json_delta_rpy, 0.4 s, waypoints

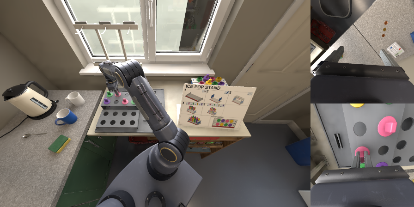R 622 -232 101, 0 0 -100, -71 70 0, 11. L 344 464 321, 0 0 -100, 0 100 0, 110. Base. Head -45 53. Camera 26 -52 689, 43 -43 -80, -70 -71 0

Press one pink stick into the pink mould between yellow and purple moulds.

{"right": {"position": {"x": -11.3, "y": -12.9, "z": 71.0}, "grip": 0.00}, "left": {"position": {"x": -0.4, "y": 0.4, "z": 0.0}}, "base": {"forward": 0.0, "left": 0.1, "turn_left": 0.0}, "head": {"pan": 0.1, "tilt": 0.0}}
